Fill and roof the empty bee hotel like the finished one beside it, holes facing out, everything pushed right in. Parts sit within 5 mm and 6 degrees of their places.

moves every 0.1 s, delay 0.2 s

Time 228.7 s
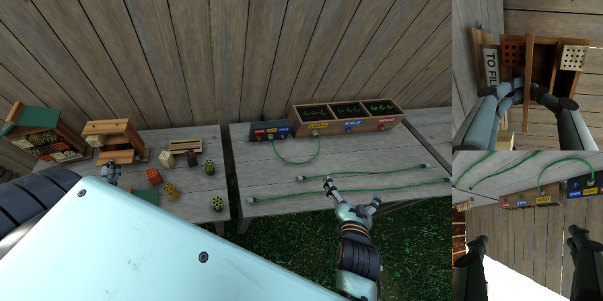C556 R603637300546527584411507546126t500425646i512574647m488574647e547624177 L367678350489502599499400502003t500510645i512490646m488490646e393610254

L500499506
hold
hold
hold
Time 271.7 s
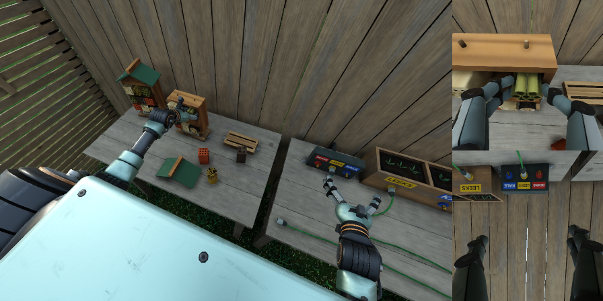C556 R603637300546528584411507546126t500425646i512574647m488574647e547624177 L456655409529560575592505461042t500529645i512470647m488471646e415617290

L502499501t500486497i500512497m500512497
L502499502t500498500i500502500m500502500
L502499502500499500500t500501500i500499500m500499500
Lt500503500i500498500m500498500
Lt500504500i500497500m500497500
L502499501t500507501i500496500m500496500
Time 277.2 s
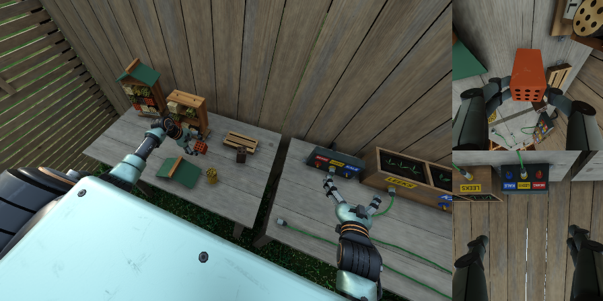C556 R603637300546528584411507546126t500425646i512574647m488574647e547624176 L465680377549585520543457579044t500531645i512469646m488470646e417618289

L487495505530525513500
L486494504530524514500
L486493503531523515500
L486491503531521517500
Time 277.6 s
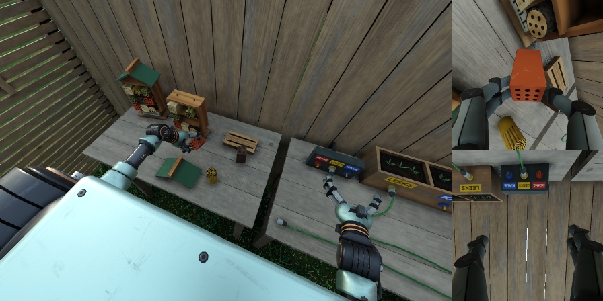C556 R603637300546528584411507546126t500425646i512574647m488574647e547624176 L459679380545580540574441533044t500531645i512469647m488469646e411618283

L487489504530518517500
L487487504530516518500
L487486504529514517500
L488487505527511516500
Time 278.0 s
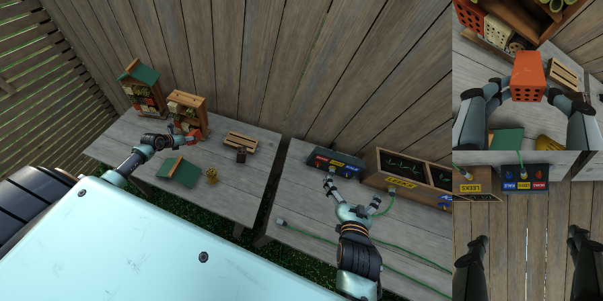C556 R603637300546528584411507546126t500425646i512574647m488574647e547624176 L453676383542568560590459484044t500530645i512469647m488469646e404616276

L489489505525507513500
L492491505521504510500
L494494504516501506500
L497496503511499503500
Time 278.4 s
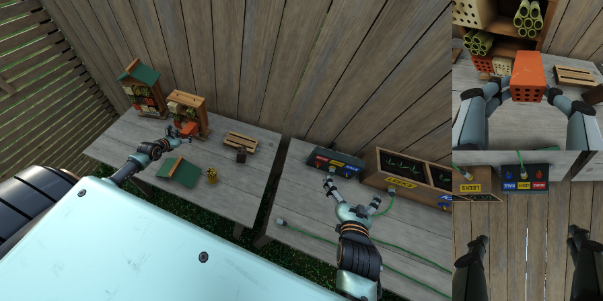C556 R603637300546528584411507546126t500425646i512574647m488574647e547624177 L448671386539550577591491460044t500531645i512469647m488470646e401615270

L499498500506499501500
L500498499503499500500
L500498499
hold
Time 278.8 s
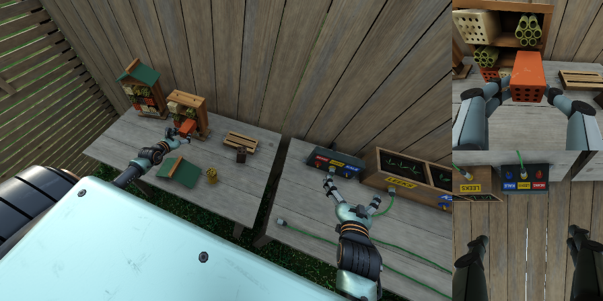C556 R603637300546528584411507546126t500425646i512574647m488574647e547624177 L446670388536541584592500460044t500531645i512469647m488470646e402617268

hold
hold
L500497500
L500497502500500500500
L502497506
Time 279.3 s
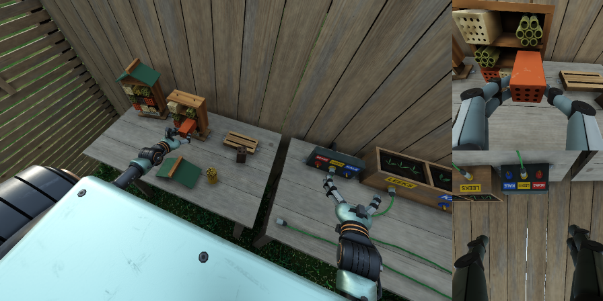C556 R603637300546528584411507546126t500425646i512574647m488574647e547624176 L446670388536541584592500461044t500531645i512469647m488470646e403617268

L505497509
L506497510
L506498510
L507497512
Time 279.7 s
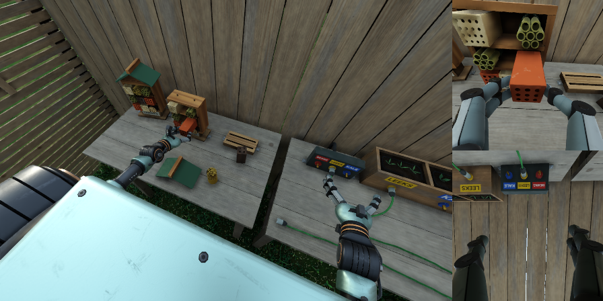C556 R603637300546528584411507546126t500425646i512574647m488574647e547624177 L447670391536541584592500461044t500531645i512469647m488470646e405618271

L509497515
L511497518
L511498519
L510498518
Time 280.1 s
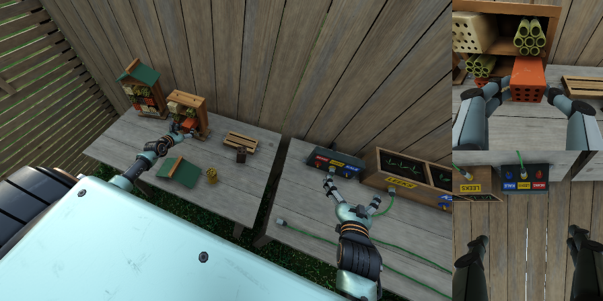C556 R603637300546528584411507546126t500425646i512574647m488574647e547624176 L450670397536541584592500461044t500531645i512469647m488470646e410620275

L509498517
L508498513
L506498509
L504498504
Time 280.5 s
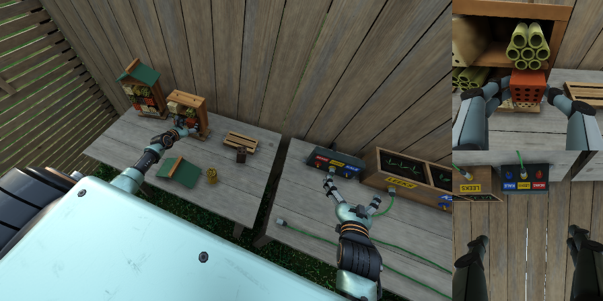C556 R603637300546528584411507546126t500425646i512574647m488574647e547624176 L454670406536541584592500461044t500530645i512469647m488469646e417621283

hold
L502498501
hold
hold
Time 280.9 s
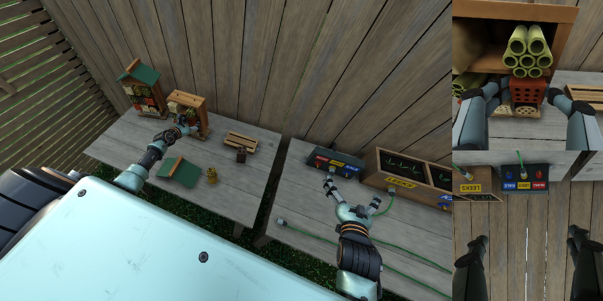C556 R603637300546527584411507546126t500425646i512574647m488574647e547624177 L456670409536541584592500461044t500530645i512469647m488469646e420621286

L501498499
hold
hold
hold
L500498499
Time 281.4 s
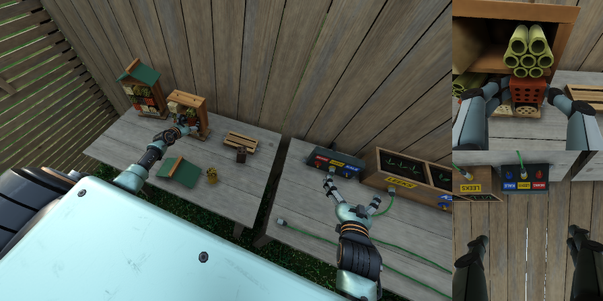C556 R603637300546528584411507546126t500425646i512574647m488574647e547624177 L455670409536541584592500461044t500530645i512469647m488469646e420621286

hold
hold
hold
hold
hold
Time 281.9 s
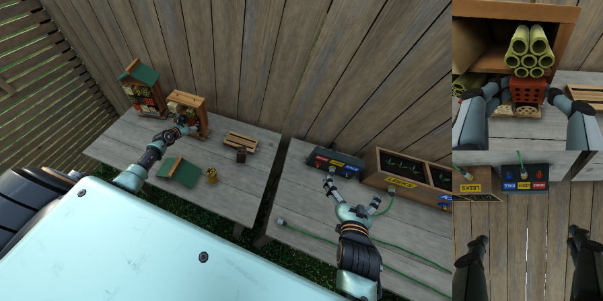C556 R603637300546528584411507546126t500425646i512574647m488574647e547624177 L455670409536541584592500461044t500530645i512469647m488470646e419621285

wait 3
L502498499499500500500t500487496i500511497m500511498
L503498500499500501500t500499500i500501500m500501500
Lt500501500i500499500m500499500
L503498500500500500500t500503500i500497500m500498500
L502499500t500504500i500497500m500497500
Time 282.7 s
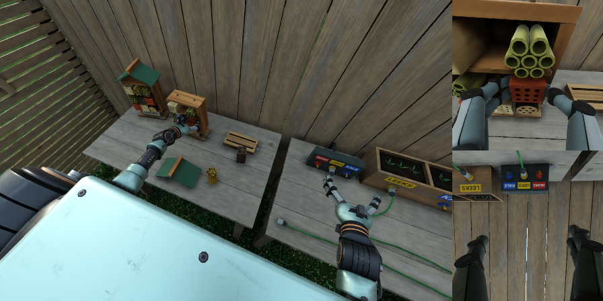C556 R603637300546528584411507546126t500425646i512574647m488574647e547624177 L455670409536543583592500461045t500531645i512469647m488469646e420621286

L501499498t500504500i500497500m500497500
L498499492501500499500t500505500i500497500m500497500
L494499485502500499500t500506500i500497500m500497500
L490500479t500507500i500495500m500494500
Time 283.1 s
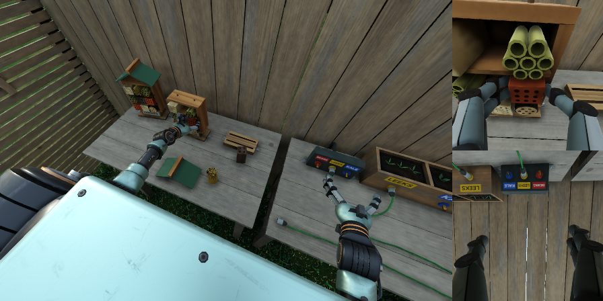C556 R603637300546528584411507546126t500425646i512574647m488574647e547624177 L456670409536543583592500460051t500533645i512465647m488465646e420621286

L491499475500500500500i500495500
L499501472495502499500
L510505472491504497500t500501501i500498500
L520508477486504495500
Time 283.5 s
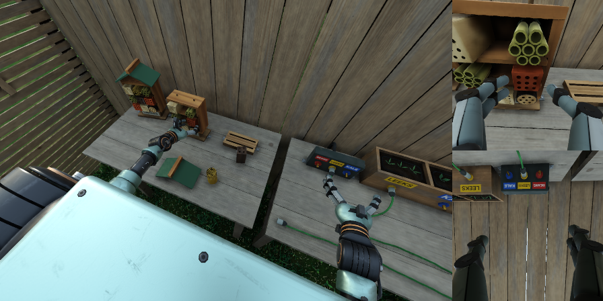C556 R603637300546528584411507546126t500425646i512574647m488574647e547624176 L452670401536541584592500460063t500541645i512461647m488461646e413621279

L528510483482504494500
L531512488478502491500
L533514493475498488500
L535516499473492484500
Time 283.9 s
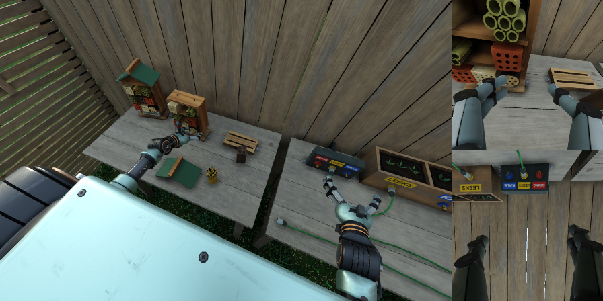C556 R603637300546528584411507546126t500425646i512574647m488574647e547624177 L460674392543554572589486457066t500542646i512459647m488459646e412621276

L536514504472485481500
L534508502471480482500
L528501498471479486500
L524497496471478487500
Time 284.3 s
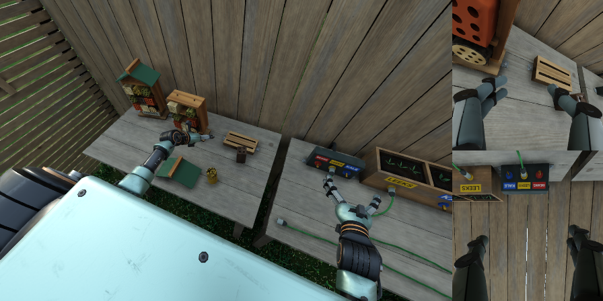C556 R603637300546528584411507546126t500425646i512574647m488574647e547624177 L475681390551568553585452480066t500542646i512459647m488459646e425623284

L524495496470477486500
L527495494468476486500
L529494492468476488500
L531494488468476491500
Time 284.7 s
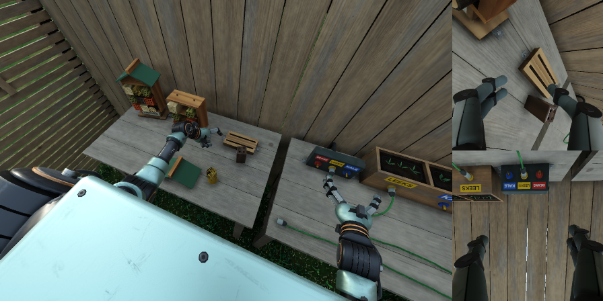C556 R603637300546528584411507546126t500425646i512574647m488574647e547624177 L486681389551577537571437532066t500542646i512459647m488459646e435623292

L534493483466476493500
L533492481467476496500
L531492482468476499500
L525493484473479501500
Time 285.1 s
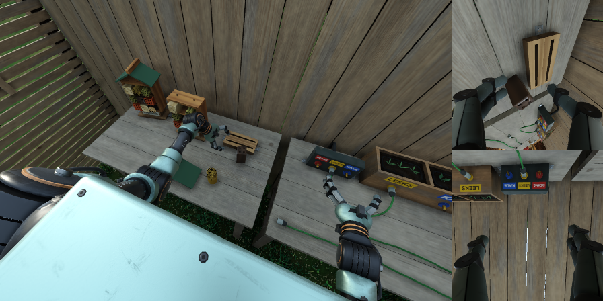C556 R603637300546528584411507546126t500425646i512574647m488574647e547624176 L500680383553583516542457580066t500542646i512459647m488459646e446620298

L518494487480484502500
L510496491488490501500
L505497495493495500500
L502499497497498500500
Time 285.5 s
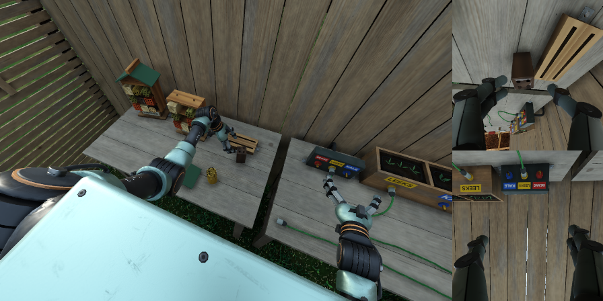C556 R603637300546528584411507546126t500425646i512574647m488574647e546624176 L511677376550587499514493599066t500542646i512459647m488459646e455617303

hold
hold
hold
hold
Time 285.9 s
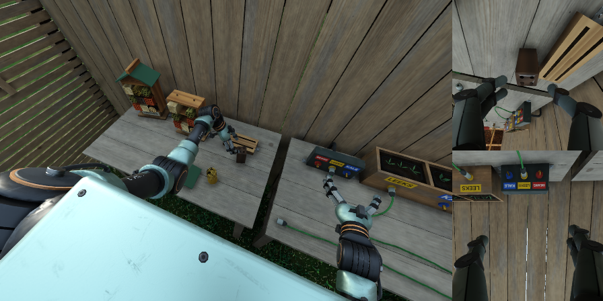C556 R603637300546528584411507546126t500425646i512574647m488574647e547624176 L512677375550586496509500600066t500542646i512459647m488459646e457616303

hold
L498499500
hold
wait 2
L508509497500499500500
